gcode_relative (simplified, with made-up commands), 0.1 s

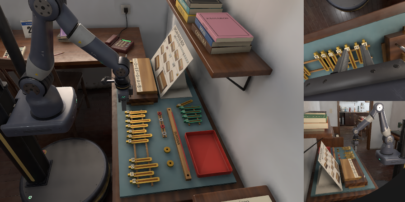R 432 -47 113, -1 0 -100, -1 100 0, 32. Base. Camera 444 -788 830, 12 72 -68, 99 -13 4

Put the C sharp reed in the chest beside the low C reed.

G91 G1 X-0.7 Y-8.4 Z-9.1
